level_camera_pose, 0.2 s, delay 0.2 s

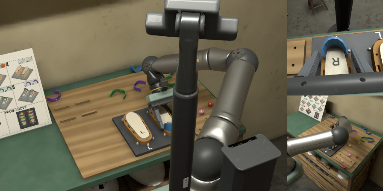R 92 1081 1254, 30 71 -64, -91 1 -41, 63. Base. Camera 1141, 0 61 80, 100 1 0
R523770563530571436409501459063 B500500500

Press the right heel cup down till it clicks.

R523770564531569435409501458023
